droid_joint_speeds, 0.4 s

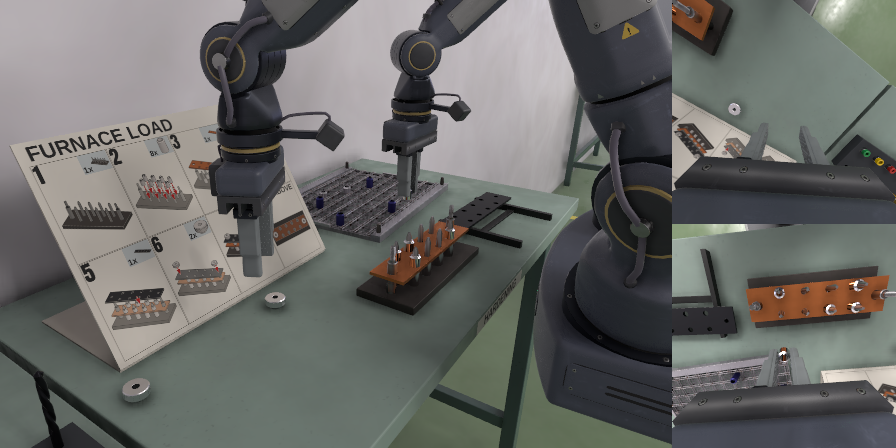R joints -19 36 1 105 -26 48 44, 434 -89 122, 1 0 -100, 9 100 0, 16. L joints -21 30 -38 100 -2 51 12, 459 291 146, 0 0 -100, -40 92 0, 44. Torso joints 571. Base. Camera 100 716 418, 47 -79 -39, -86 -51 -1

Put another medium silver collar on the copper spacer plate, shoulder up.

[-0.50, 0.02, 0.06, 0.24, 0.04, -0.08, 0.58, 1.00, 0.00, 0.00, 0.00, 0.00, 0.00, 0.00, 0.00, 0.60, 0.000, 0.000, 0.000, 0.000]
